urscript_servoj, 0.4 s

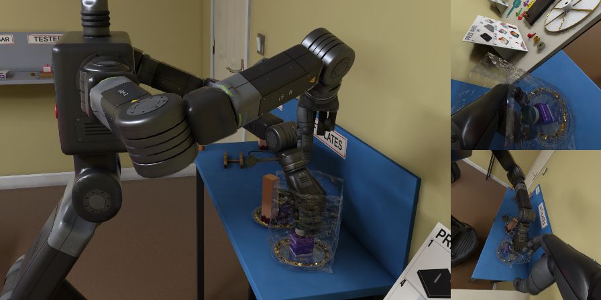R joints 88 81 -70 101 121 -82 -47, 383 -362 342, 0 0 -100, 34 94 0, 56, tips 15 11 125, 24 82 125, 6 82 126, -10 40 66, -22 39 59. L joints 69 -8 -89 63 64 -52 -9, 461 -199 83, 15 14 -98, -19 97 11, 49, tips 15 -15 125, 24 -79 125, 7 -79 125, -10 -41 63, -22 -40 56. Torso joints 362. Base. Camera 33 -1186 648, 21 92 -33, 98 -22 1
servoj([1.5348, 1.4088, -1.2226, 1.7571, 2.1037, -1.4369, -0.8275]) # right
rq_move(106) # right
set_thumb([0.015, 0.011, 0.125]) # right
set_index([0.024, 0.082, 0.125]) # right
set_middle([0.006, 0.082, 0.126]) # right
set_ring([-0.010, 0.040, 0.066]) # right
set_little([-0.022, 0.039, 0.059]) # right
servoj([1.2070, -0.1322, -1.5531, 1.1045, 1.1124, -0.9115, -0.1533]) # left
rq_move(125) # left
set_thumb([0.015, -0.015, 0.125]) # left
set_index([0.024, -0.079, 0.125]) # left
set_middle([0.007, -0.079, 0.125]) # left
set_ring([-0.010, -0.041, 0.063]) # left
set_little([-0.022, -0.040, 0.056]) # left
set_torso([0.362])
set_base([0.000, 0.000, 0.0000])

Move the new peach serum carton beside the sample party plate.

set_little([-0.021, 0.039, 0.059]) # right
servoj([1.2774, -0.1155, -1.5022, 1.1769, 1.1415, -0.9976, -0.1240]) # left
set_ring([-0.010, -0.041, 0.066]) # left
set_little([-0.021, -0.039, 0.060]) # left
set_base([0.000, 0.000, 0.0001])
